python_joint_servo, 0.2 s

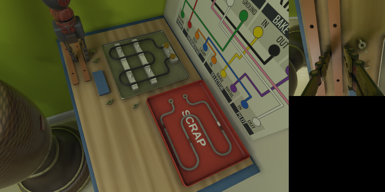R joints -31 6 43 107 0 24 117, 397 225 33, 0 0 -100, 100 7 0, 31. Torso joints 261. Camera 473 -305 651, 19 41 -89, 95 -30 7
arm.servo_j([-0.547, 0.096, 0.756, 1.862, 0.006, 0.421, 2.041])
arm.gripper.move(0.031)
torso.move(0.261)

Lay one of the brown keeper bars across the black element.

arm.servo_j([-0.546, 0.097, 0.761, 1.864, 0.007, 0.411, 2.040])
arm.gripper.move(0.013)
